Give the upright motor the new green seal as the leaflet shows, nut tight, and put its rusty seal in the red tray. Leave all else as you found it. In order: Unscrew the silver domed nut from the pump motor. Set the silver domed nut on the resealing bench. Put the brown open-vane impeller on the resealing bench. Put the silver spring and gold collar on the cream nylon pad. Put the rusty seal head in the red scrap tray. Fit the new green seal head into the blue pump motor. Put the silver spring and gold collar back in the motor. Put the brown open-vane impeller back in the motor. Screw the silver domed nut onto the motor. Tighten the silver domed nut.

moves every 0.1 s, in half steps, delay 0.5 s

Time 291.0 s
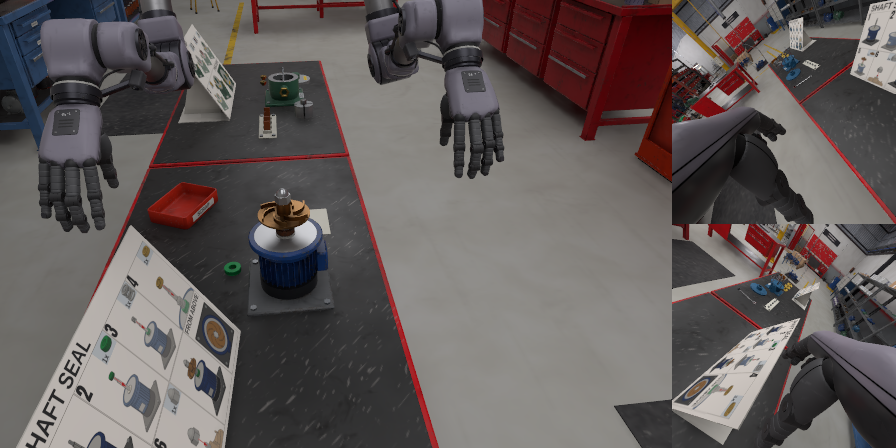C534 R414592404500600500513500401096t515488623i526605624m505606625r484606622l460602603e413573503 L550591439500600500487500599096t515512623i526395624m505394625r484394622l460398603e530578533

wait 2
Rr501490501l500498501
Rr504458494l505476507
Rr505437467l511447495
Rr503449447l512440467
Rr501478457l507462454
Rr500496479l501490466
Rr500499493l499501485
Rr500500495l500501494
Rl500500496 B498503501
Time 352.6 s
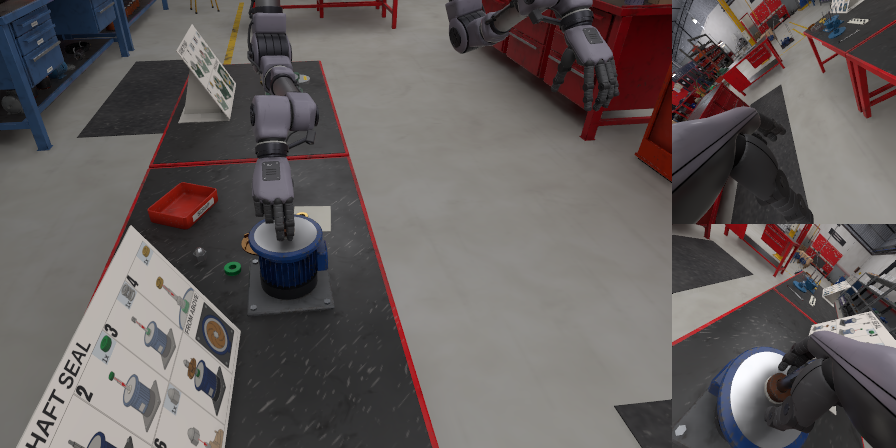C534 R474638456500600500513500401051t515514624i523580626m505580625r489540566l473538559e458581559 L627591510500600500467500595096t515512623i526395624m505394625r484394622l460398603e588578599

Rt502522494i499488497m500489496r500500497l500500497
Rt503530490i499483495m500484494
Rr500500497
R500490500i499482495m500484494r500500497l500500498
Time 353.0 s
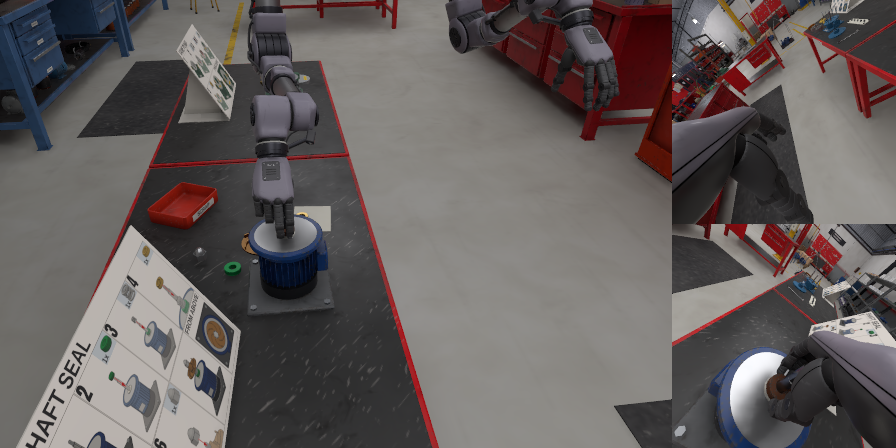C534 R474638456500600500513500401034t515522624i523571626m505571625r489540566l473538559e458581559 L627591510500600500467500595096t515512623i526395624m505394625r484394622l460398603e588578599

R500476500l500500498
R500458500r500500497l500500498
R500446500t502528490l500501498
R500440500
R500438500r500501497l500501498
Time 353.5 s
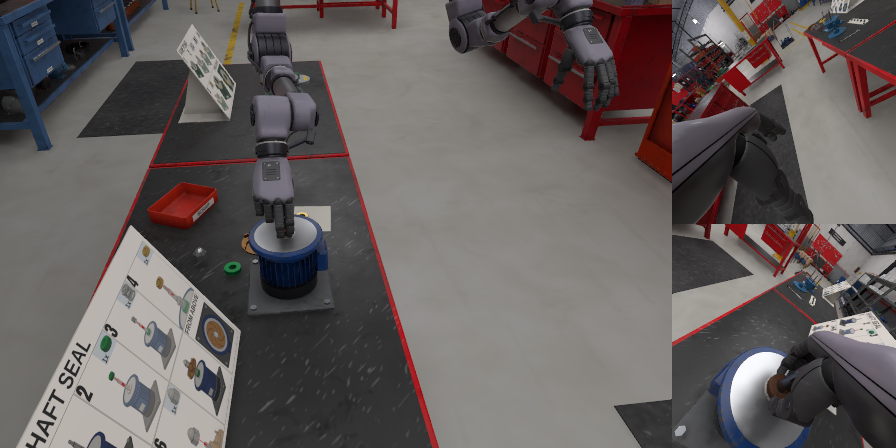C534 R474638456500600500513500401030t515525624i523570625m505570625r489540562l473538556e458581559 L627591510500600500467500595096t515512623i526395624m505394625r484394622l460398603e588578599

R500440500
R500440500
R497448503500502500500r500501499l500501499
R492458506500504500500
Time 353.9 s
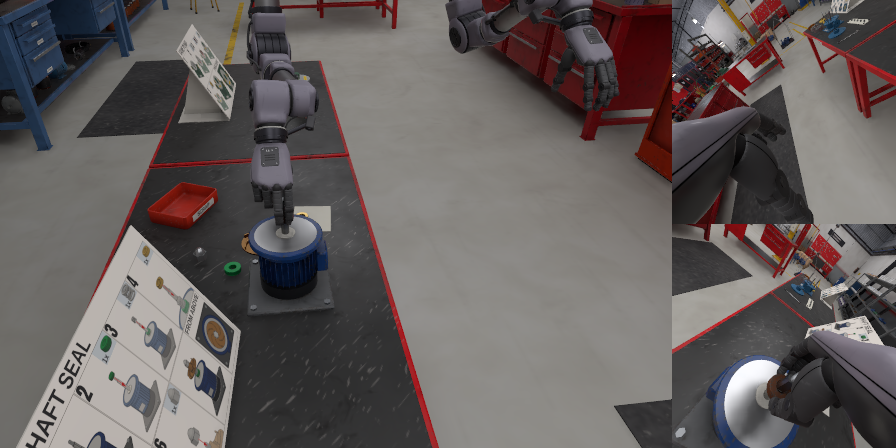C534 R474629456500600500513500401030t515525624i523570625m505569625r489540559l473538553e457581559 L627591510500600500467500595096t515512623i526395624m505394625r484394622l460398603e588578599

R478478519502506501500
R462492536502510501500
R445506554500514500500
R433518567500518500500
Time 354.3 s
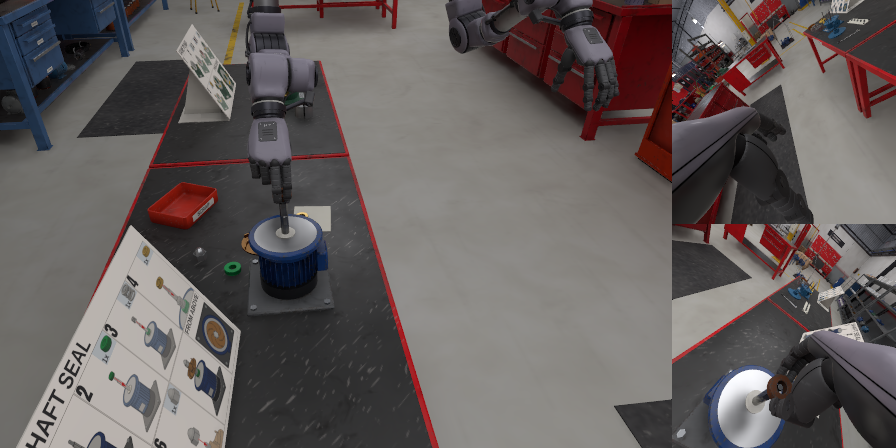C534 R474616456499600500513500401030t514524624i522569625m505569625r488541556l472539552e457581559 L627591510500600500467500595096t515512623i526395624m505394625r484394622l460398603e588578599

R425528573500520500500t504529490r500501500
R425532573500522500500
R425534573500522500500
R426536572500520500500
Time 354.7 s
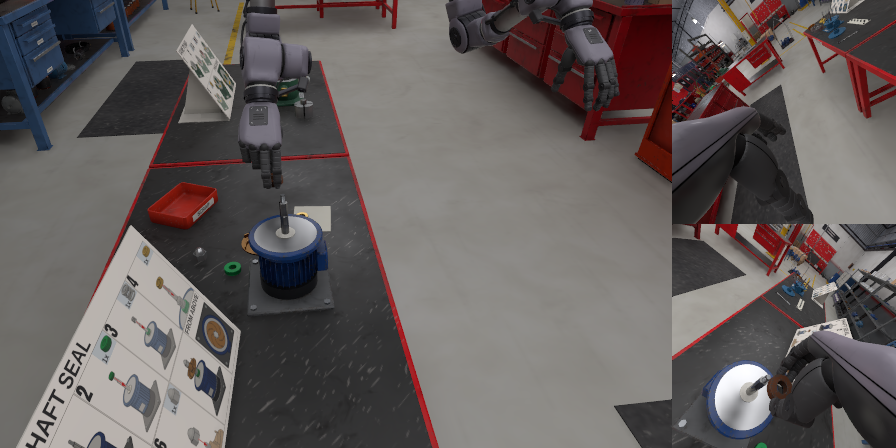C534 R468612461499600500507501400030t514524624i522569625m505569625r488542556l472540551e453582561 L627591510500600500467500595096t515512623i526395624m505394625r484394622l460398603e589578599

R426538572500520500500
R426540572500520500500
R426542572500520500500
R428544570502520501500
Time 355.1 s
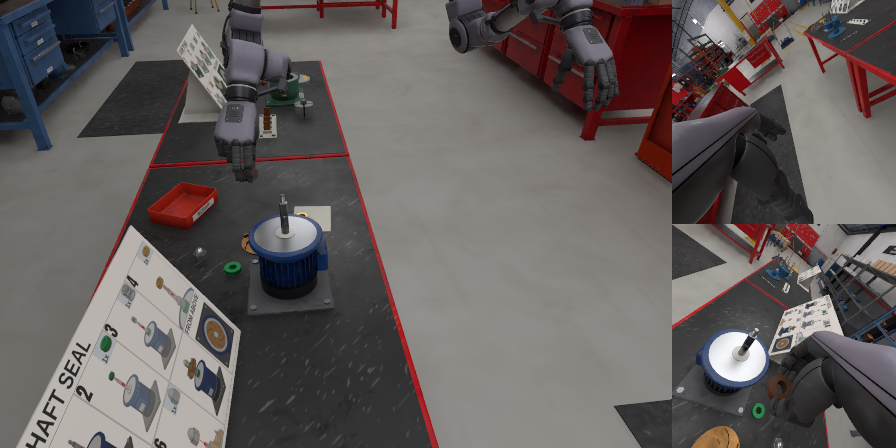C534 R455617474500600500494500400030t514524624i522569625m505569625r488543556l472540551e438582577 L627591510500600500467500595096t515512623i526395624m505394625r484394622l460398603e589578599

R430544571502520501500
R430546571499520502500
R428546568499520502500
R428550570500522500500
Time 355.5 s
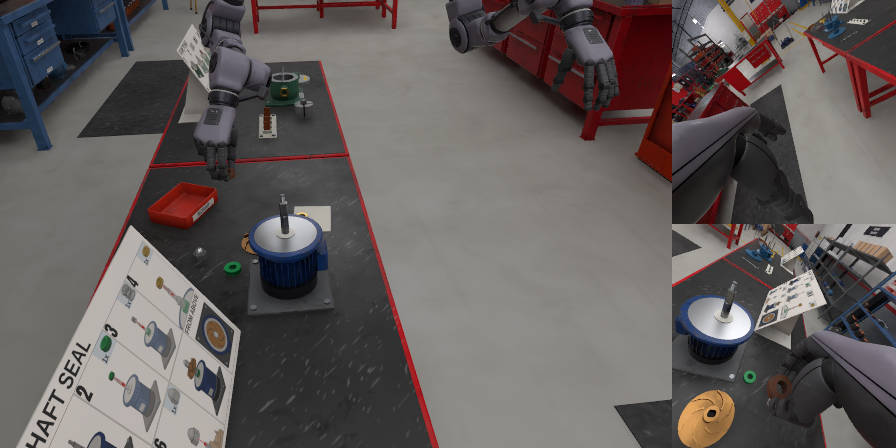C534 R437626491500600500478500403030t514524624i522569625m505569625r488543556l472540551e421575592 L627591510500600500467500595096t515512623i526395624m505394625r484394622l460398603e589578599

R428552568500522500500
R430554569500522500500
R436552564500520500500
R441552559500518500500
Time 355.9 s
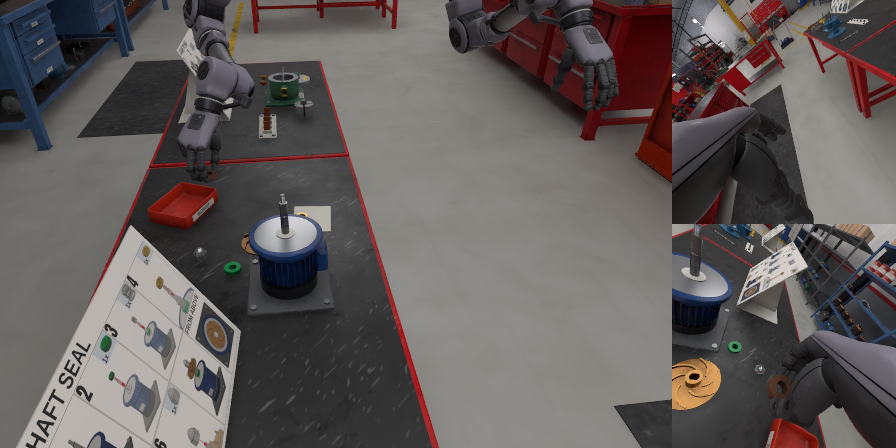C534 R422635506499600500464500407030t514524624i522569625m505569625r488543556l472540551e409566603 L627591510500600500467500595096t515512623i526395624m505394625r484394622l460398603e589578599

R453546546499514502500t505529490
R464542536499512502500
R475536526500510500500
R486528515500508500500
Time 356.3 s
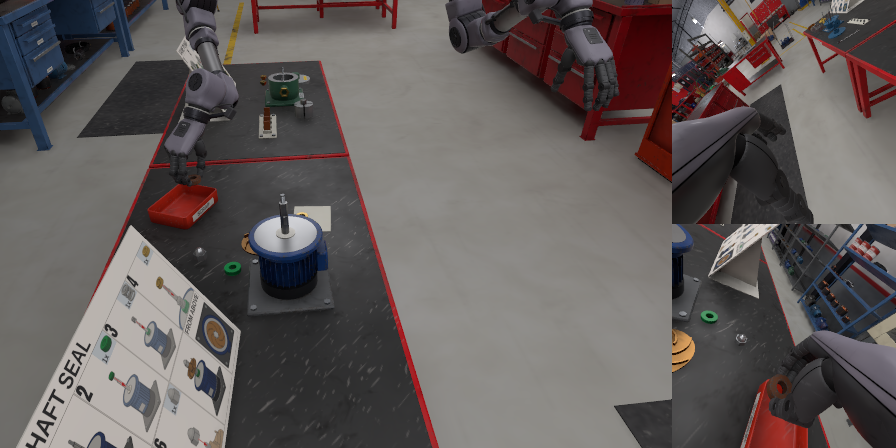C534 R408646520500600501450500414030t514524624i522569625m505569625r488543556l472540551e403559610 L627591510500600500467500595096t515512623i526395624m505394625r484394622l460398603e589578599

R495518505
R498508501500502500500
hold
hold
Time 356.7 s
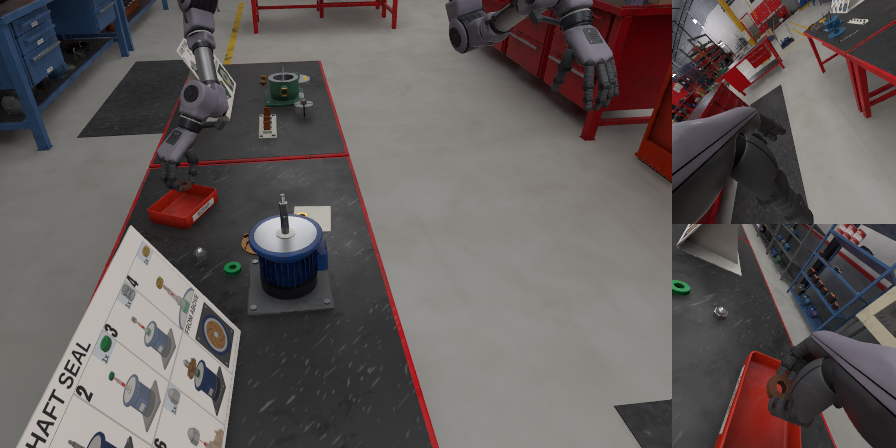C534 R398656530499600500441500419030t516524624i522569625m505569625r488543556l472540551e403558613 L627591510500600500467500595096t515512623i526395624m505394625r484394622l460398603e588578599

hold
R499510498
R497522497
R499536498
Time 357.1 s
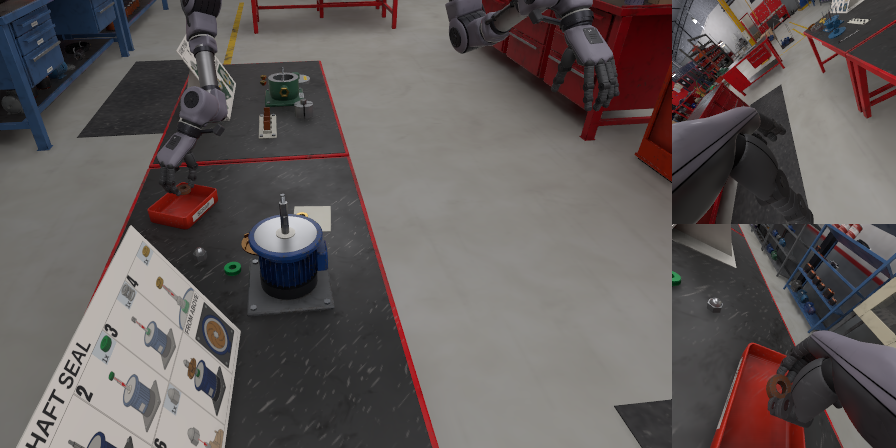C534 R397659531499600500439500421030t516524624i522569625m505569625r488543556l472540551e405559613 L627591510500600500467500595096t515512623i526395624m505394625r484394622l460398603e588578599

R498542499
R498542499
R498536499
R499528502t502530490
R500518500
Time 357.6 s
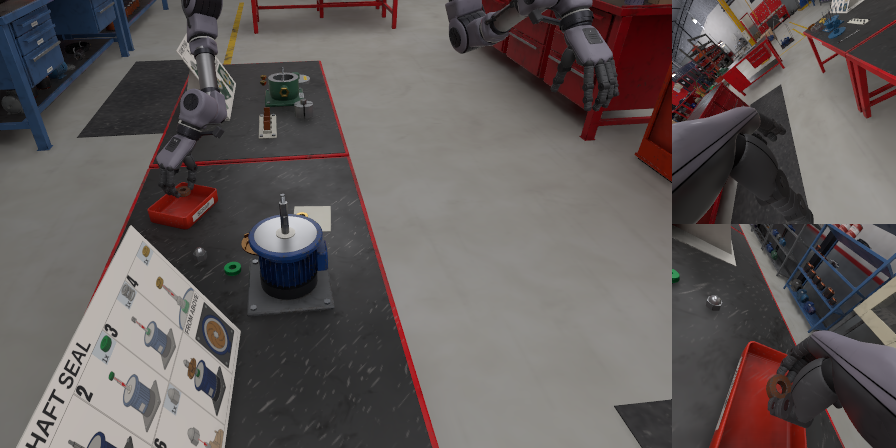C534 R397662531499600500439500421030t516524624i522569625m505569625r488543556l472540551e407561612 L627591510500600500467500595096t515512623i526395624m505394625r484394622l460398603e588578599

hold
R500502500
hold
hold
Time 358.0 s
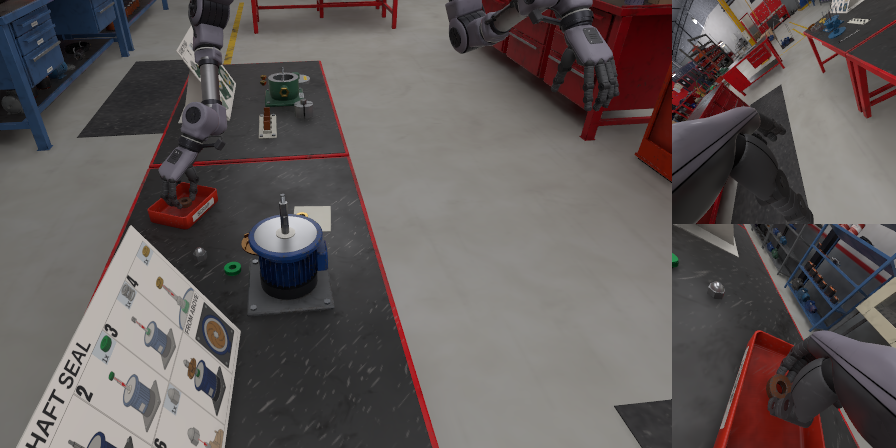C534 R396670531499600500439500421030t516524624i522569625m505569625r488543556l472540551e412566609 L627591510500600500467500595096t515512623i526395624m505394625r484394622l460398603e588578599

Rt502523493i499488497m500489496
Rt501508498i500496499m500496499
R500500500500498500500t500499500i500501500m500501500
hold
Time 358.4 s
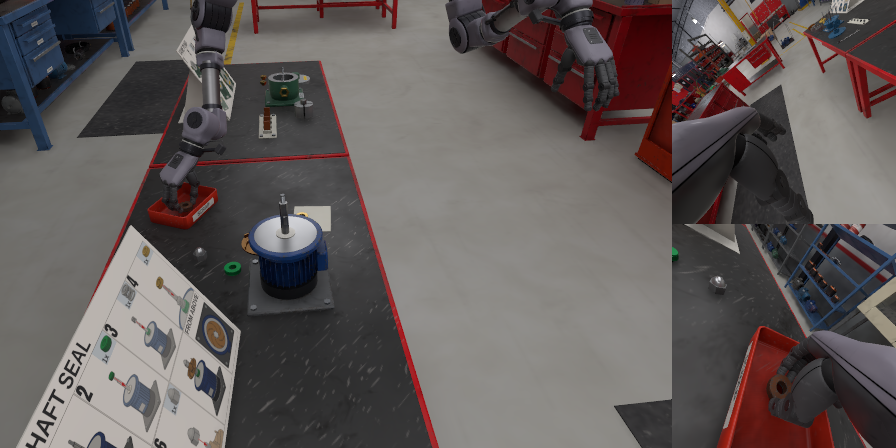C534 R396672530499600500439500421030t515524624i522569625m505569625r488543556l472540551e413567607 L627591510500600500467500595096t515512623i526395624m505394625r484394622l460398603e588578599

Ri500501500m500501500
R501496498t500500499
R501482498500502500500t500498500i500503500m500503500
R498468499t500493500i501507500m500507500r500499503l500499502
R498456499t500491501i501510500m500510500r500499505l500498505
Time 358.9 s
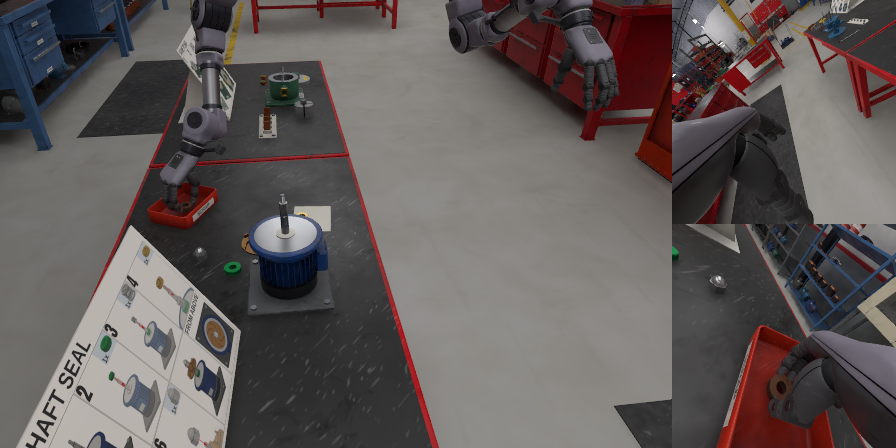C534 R396673531499600500439500420032t515522624i523570625m505570625r488543556l472540551e413567607 L627591510500600500467500595096t515512623i526395624m505394625r484394622l460398603e588578599

R500450500t500493500i501506500m500507500r500499505l501498506
R507460489500496500500t500497500m500503500r500499505l500499505
R516472479500490500500r500499504l500500503
R532482455500480500500r500498504l500500502
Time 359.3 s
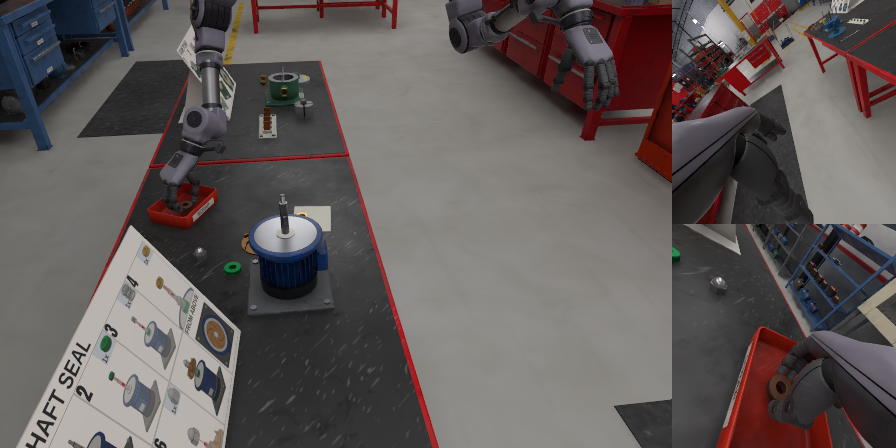C534 R396671531499600500439500421035t515521624i523572625m505572625r488543556l472540551e412567608 L627591510500600500467500595096t515512623i526395624m505394625r484394622l460398603e588578599

R545490437500474500500
R556496421500470500500
R563498411500466500500
R564500407500464500500t500501500
